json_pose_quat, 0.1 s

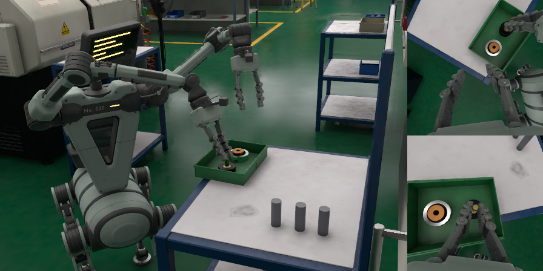R 559 285 61, 51 21 -83, 40 -92 1, 12. L 434 445 161, 34 -2 -94, -6 -100 0, 54. Camera 1700 -245 659, -85 35 -39, 39 92 -5
{"right": {"position": [0.559, 0.285, 0.061], "rotation": [0.055, -0.937, -0.195, -0.284], "gripper": 0.012}, "left": {"position": [0.434, 0.445, 0.161], "rotation": [0.006, 0.984, -0.029, 0.175], "gripper": 0.054}}

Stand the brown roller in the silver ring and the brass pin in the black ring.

{"right": {"position": [0.559, 0.285, 0.060], "rotation": [0.056, -0.937, -0.195, -0.284], "gripper": 0.000}}
